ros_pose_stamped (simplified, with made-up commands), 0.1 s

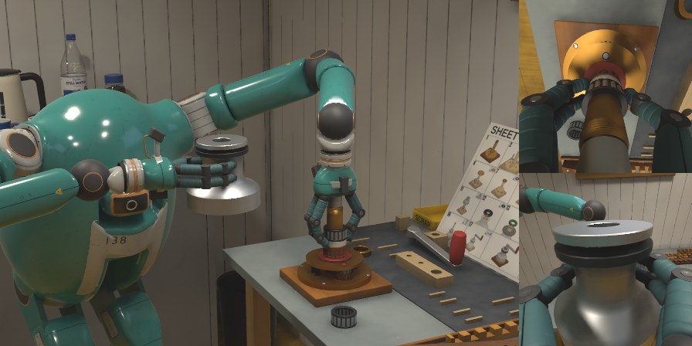R 480 -23 282, 38 93 -1, 93 -38 1, 64, tips 0 -41 145, 12 40 146, -12 40 146. L 541 217 105, 0 0 -100, 34 94 0, 40, tips 0 29 146, 12 -27 147, -12 -28 147. Base. Camera 1582 -924 659, -72 65 -26, 67 74 -2
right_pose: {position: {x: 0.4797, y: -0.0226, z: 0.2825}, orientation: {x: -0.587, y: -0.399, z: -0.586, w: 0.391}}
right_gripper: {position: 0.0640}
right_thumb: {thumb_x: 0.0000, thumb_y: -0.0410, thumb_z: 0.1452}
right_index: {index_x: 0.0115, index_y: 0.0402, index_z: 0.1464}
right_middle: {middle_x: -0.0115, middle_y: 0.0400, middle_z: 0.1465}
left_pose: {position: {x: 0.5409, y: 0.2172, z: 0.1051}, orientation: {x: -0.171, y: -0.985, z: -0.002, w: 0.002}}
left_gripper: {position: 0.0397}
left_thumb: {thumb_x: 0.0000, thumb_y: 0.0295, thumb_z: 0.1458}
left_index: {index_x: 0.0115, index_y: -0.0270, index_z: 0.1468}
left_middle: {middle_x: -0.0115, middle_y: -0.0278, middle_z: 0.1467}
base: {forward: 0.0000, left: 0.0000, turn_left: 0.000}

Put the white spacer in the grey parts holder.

right_pose: {position: {x: 0.4793, y: -0.0225, z: 0.2845}, orientation: {x: -0.587, y: -0.399, z: -0.586, w: 0.391}}
right_gripper: {position: 0.0495}
right_thumb: {thumb_x: 0.0000, thumb_y: -0.0055, thumb_z: 0.1354}
right_index: {index_x: 0.0115, index_y: 0.0114, index_z: 0.1404}
right_middle: {middle_x: -0.0115, middle_y: 0.0112, middle_z: 0.1405}
left_pose: {position: {x: 0.5406, y: 0.2171, z: 0.1049}, orientation: {x: -0.171, y: -0.985, z: -0.002, w: 0.003}}
left_gripper: {position: 0.0224}
left_thumb: {thumb_x: 0.0000, thumb_y: 0.0158, thumb_z: 0.1417}
left_index: {index_x: 0.0115, index_y: -0.0184, index_z: 0.1448}
left_middle: {middle_x: -0.0115, middle_y: -0.0192, middle_z: 0.1447}
base: {forward: -0.0002, left: 0.0000, turn_left: 0.000}
